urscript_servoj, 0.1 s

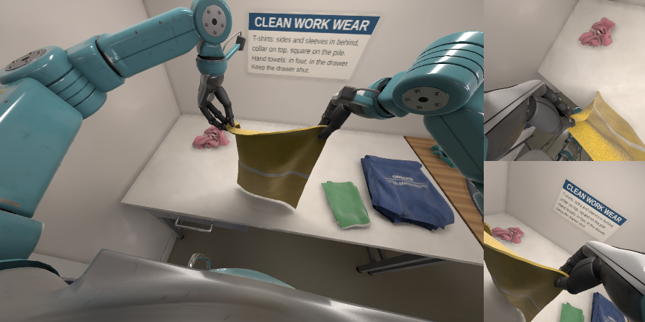R joints 67 38 -46 124 52 -101 68, 453 -132 1270, 4 21 -98, 100 0 4, 0, tips 15 37 125, 21 47 125, 4 48 126. L joints 96 28 -79 87 97 -110 140, 454 118 1259, -20 -53 -82, -8 -83 55, 0, tips 16 -35 124, 22 -49 125, 5 -48 126. Torso joints 485. Base. Head 10 50. Camera 98 13 1538, 63 11 -77, 18 -98 0
servoj([1.1661, 0.6554, -0.7982, 2.1662, 0.9045, -1.7568, 1.1828]) # right
rq_move(255) # right
set_thumb([0.015, 0.037, 0.125]) # right
set_index([0.021, 0.047, 0.125]) # right
set_middle([0.004, 0.048, 0.126]) # right
servoj([1.6748, 0.4870, -1.3734, 1.5154, 1.6866, -1.9254, 2.4465]) # left
rq_move(255) # left
set_thumb([0.016, -0.035, 0.124]) # left
set_index([0.022, -0.049, 0.125]) # left
set_middle([0.005, -0.048, 0.126]) # left
set_torso([0.485])
set_base([0.000, 0.000, 0.0000])
set_head([0.1761, 0.8725])

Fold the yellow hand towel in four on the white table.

servoj([1.1853, 0.6773, -0.8043, 2.2391, 0.9548, -1.7979, 1.2480]) # right
set_thumb([0.020, 0.076, 0.105]) # right
set_index([0.017, 0.024, 0.112]) # right
set_middle([0.005, 0.034, 0.118]) # right
servoj([1.7184, 0.5301, -1.4333, 1.6082, 1.7749, -1.8852, 2.5141]) # left
set_thumb([0.020, -0.073, 0.106]) # left
set_index([0.018, -0.023, 0.111]) # left
set_middle([0.005, -0.034, 0.118]) # left
set_torso([0.483])
